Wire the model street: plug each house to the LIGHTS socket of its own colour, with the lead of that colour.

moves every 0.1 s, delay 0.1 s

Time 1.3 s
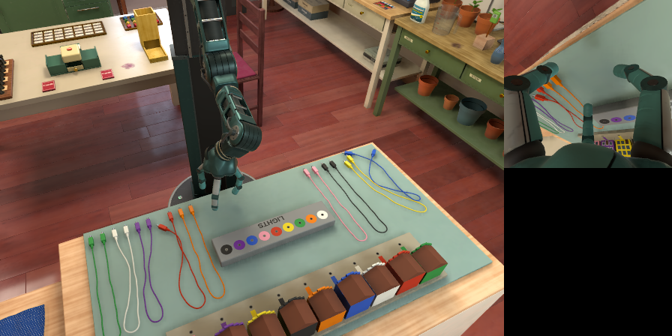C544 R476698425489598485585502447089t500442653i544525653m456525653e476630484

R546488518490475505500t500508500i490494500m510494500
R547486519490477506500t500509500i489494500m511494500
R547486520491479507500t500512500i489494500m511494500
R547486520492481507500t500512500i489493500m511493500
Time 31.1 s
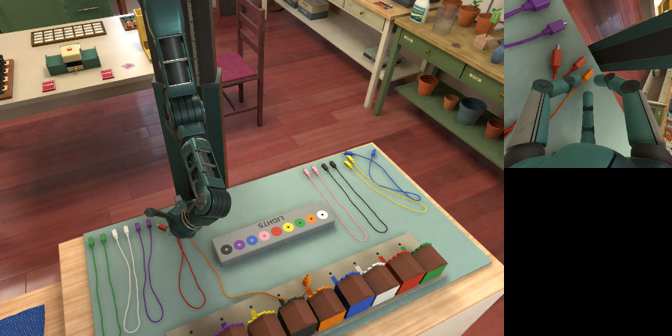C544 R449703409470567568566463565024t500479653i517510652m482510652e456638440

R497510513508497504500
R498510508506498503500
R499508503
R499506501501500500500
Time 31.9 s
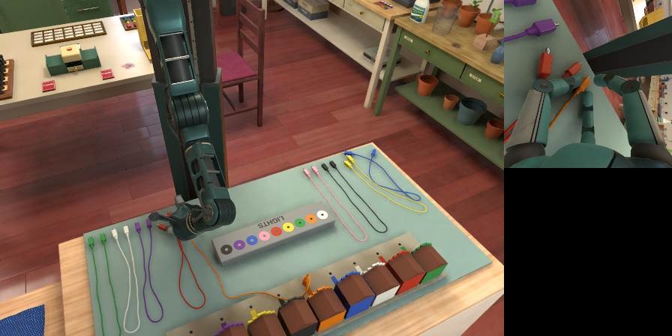C544 R447707414464556574566459563023t500480652i517510652m482510652e459634435

Rt500501500i498499500m502499500
Rt500504500i496498500m504498500
hold
Rt500504500i496498500m504498500
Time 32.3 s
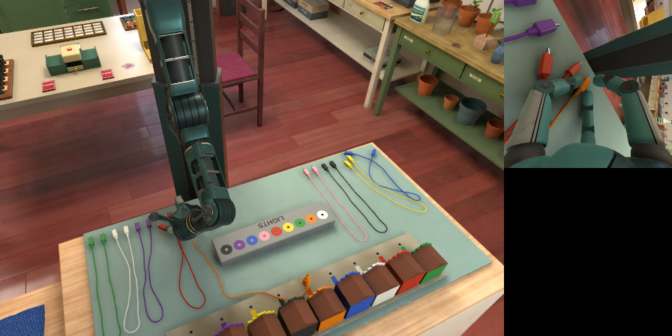C544 R447707414464556574566459563018t500483652i515509652m484509652e459634436

Rt500504500i496498500m504498500
Rt500504500i496498500m504498500
Rt500499500i496497500m499500500
Ri496497500
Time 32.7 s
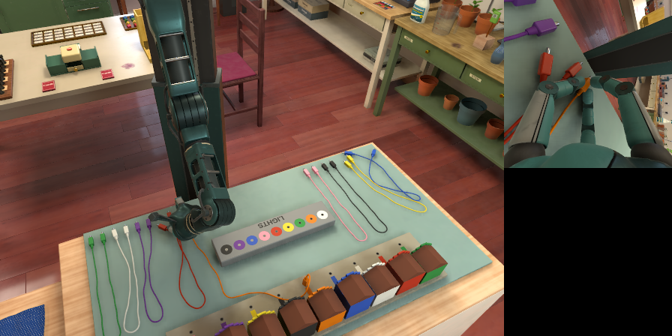C544 R447708414464556574566459563011t500486653i511506653m487508653e459634436

Ri495497500
Ri495497500
Rt500502499i498499498m503498499
Rt500505498i495497496m507496497
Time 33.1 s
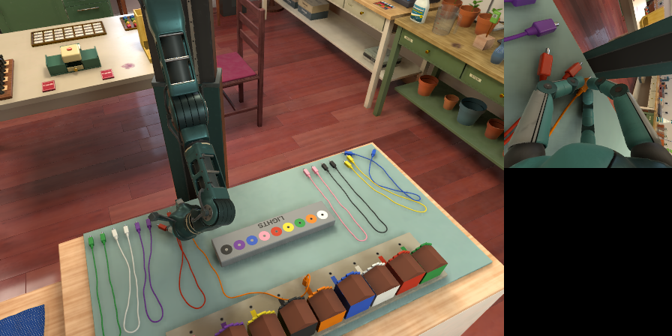C544 R447708415464556574566459563008t500485652i505503653m486508652e459634436

Rt500508496i492495493m511494494
Rt500505498i496498497m507496497
Rt500505498i498499499
R501497499
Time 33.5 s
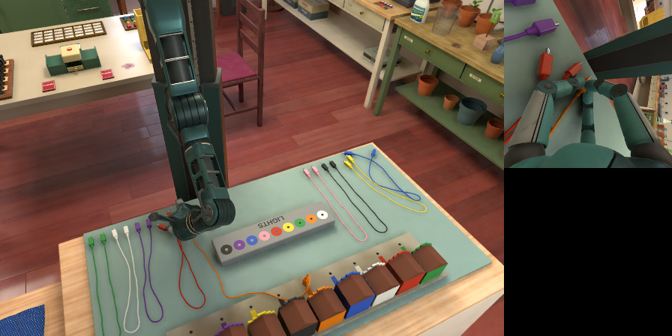C544 R447708415464556574566459563004t500486652i503501649m488507652e459634436

R501493498
R501486497498500499500
R503479495495500498500
R510472486491500496500
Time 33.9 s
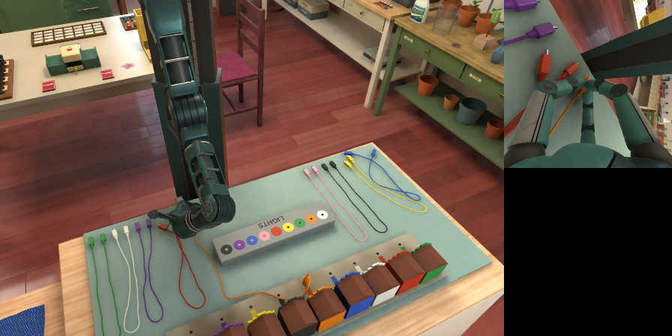C544 R448704413465558573565459564004t500486652i503502650m488507652e458636438

R518468476487500494500t500506498i497498498m507495496
R524470467485501493500t500505498i498499499m506496497
R528474463484501493500t500506497i497498498m507495496
R531478461483500493500t500505498i499499499m506496497
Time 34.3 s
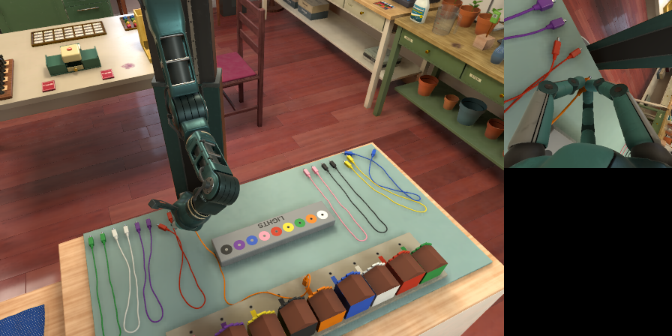C544 R456692403471574560563467571004t500486652i503502650m488507652e458638441

R532480462483500493500i499499499m506496497
R535482464483500492500i499499499m506495496
R538484467483500492500
R542487472484501492500
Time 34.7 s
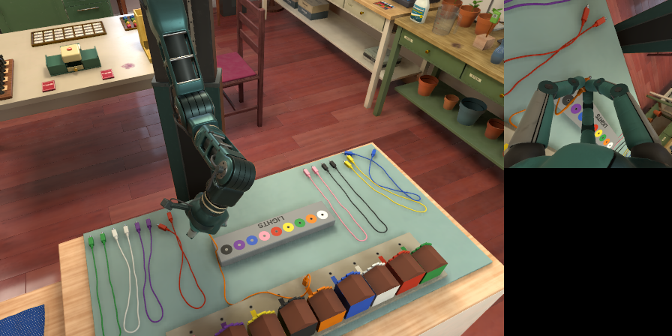C544 R471684386480589540559478578004t500486652i503502650m488507652e463634437

R546489477484501492500
R549493484483500493500
R551496491483500493500t500505497i499498499m506495497
R552498499483500492500i499498499m506495497
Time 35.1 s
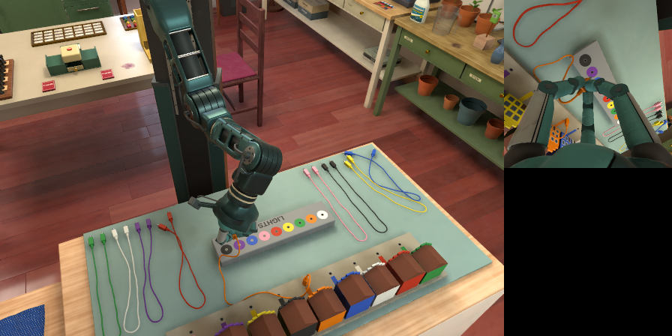C544 R491680377491598517558491581004t500486652i503502650m488507652e470631436

R553498505484501492500i499498499m506495497
R552499511484501493500i499498499m506495497
R551500517484500493500i499498499m506495497
R548501523484500493500i499498499m506495497
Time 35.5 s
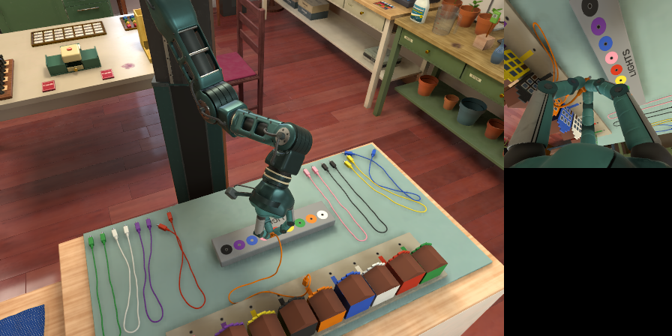C544 R513680379502600494558504581004t500486652i503502650m488507652e477632443

R546501528485500493500i499498499m506495496
R543501533485500493500i499498499m506495496
R538503538485500493500i499498499m506495496
R529505543486500493500i499498499m505495497
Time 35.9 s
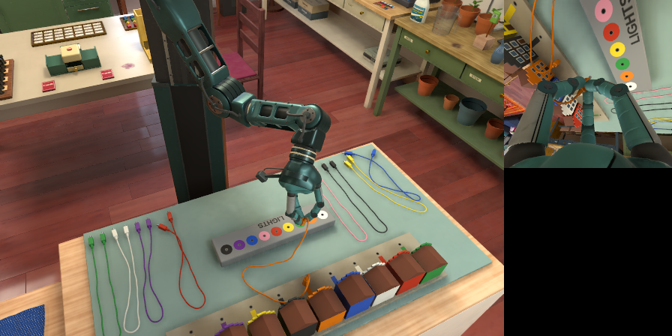C544 R533680391511595472559516579004t500486652i503502650m488507652e481636455

R520510546486500493500i499498499m505495497
R511520539487500494500i499498499m505495497
R505529527489500495500i499498499m505495497
R502530513493500496500i499498500m505495497
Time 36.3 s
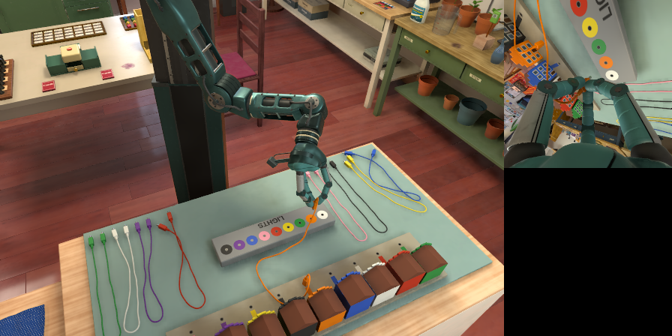C544 R540686408520586453561526575004t500486652i503502650m488507652e478641469

R500524505496500497500i499498500m505495497
R499515501i499498499m505495497
R499510501i499498499m505495497
Ri500498499m505495497
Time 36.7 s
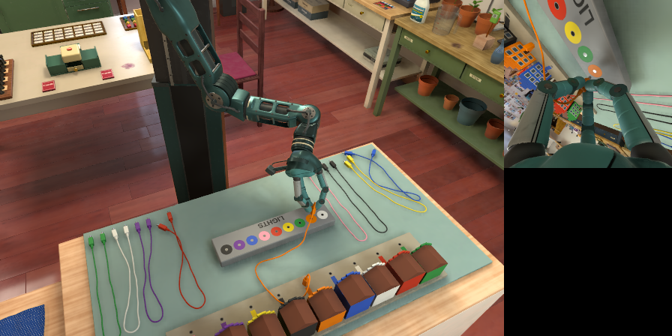C544 R540695410523583449562528573004t500486652i503502650m488507652e476643472

R500501500i500498499m505494497
Ri500498499m505494497
Ri500498499m505494497
Rt500506498i498497499m506494496
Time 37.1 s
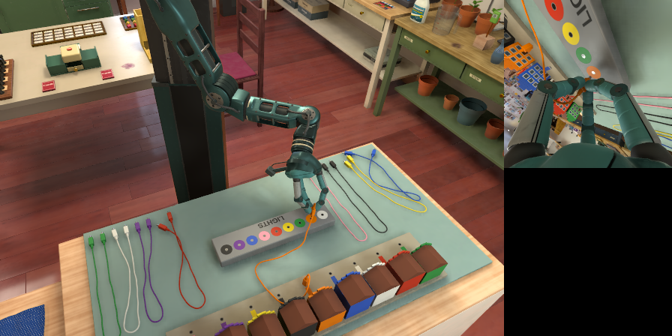C544 R540695411523583449562528573004t500486652i503502650m488507652e476643472

R500502500502500500500t500508496i495495497m509492494
R499503501504500501500t500509496i495495497m510492494
R499504501505500501500i495495497m510491494
R499504500504500501500t500509496i496496497m510491494
